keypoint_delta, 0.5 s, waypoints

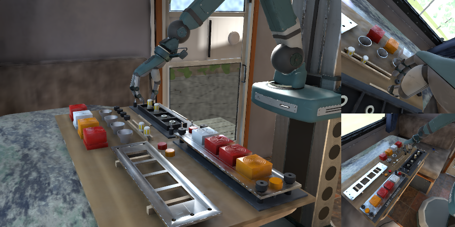R -79 258 1014, 0 100 1, -97 0 -25, 25, tips 15 27 124, 24 66 125, 7 66 125. Base. Camera 681, 0 30 95, 100 0 0

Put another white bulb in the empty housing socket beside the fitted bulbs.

R491525402493500504506500494t500501500i500500500m500500499 B500500500
